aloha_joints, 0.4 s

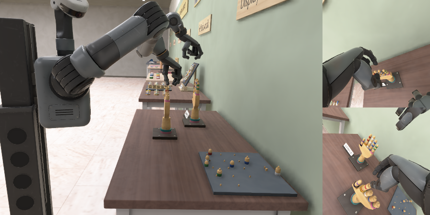R joints 124 34 -93 103 86 -68 92, 530 144 1008, -1 1 -100, 99 11 -1, 20, tips 17 29 124, 25 65 125, 6 65 125, -13 40 66. L joints 98 65 -61 70 -98 85 -152, 659 196 1123, 0 0 -100, -100 -3 0, 14, tips 17 -25 107, 26 -68 110, 6 -44 75, -13 -40 67. Torso joints 511. Base. Camera 130 -974 1156, 29 93 -23, 96 -29 3
[1.711, 1.134, -1.070, 1.218, -1.715, 1.475, -2.644, 0.15, 0.017, -0.025, 0.107, 0.026, -0.068, 0.110, 0.006, -0.044, 0.075, -0.013, -0.040, 0.067, 2.167, 0.597, -1.628, 1.794, 1.509, -1.194, 1.598, 0.21, 0.017, 0.029, 0.124, 0.025, 0.065, 0.125, 0.006, 0.065, 0.125, -0.013, 0.040, 0.066, 0.511, 0.000, 0.000, 0.000]

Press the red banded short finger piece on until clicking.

[1.709, 1.131, -1.071, 1.212, -1.715, 1.472, -2.648, 0.15, 0.017, -0.025, 0.107, 0.026, -0.067, 0.109, 0.006, -0.044, 0.075, -0.013, -0.041, 0.066, 2.151, 0.587, -1.650, 1.813, 1.476, -1.173, 1.631, 0.21, 0.017, 0.029, 0.124, 0.025, 0.065, 0.125, 0.006, 0.065, 0.125, -0.013, 0.041, 0.066, 0.511, 0.000, 0.000, 0.000]
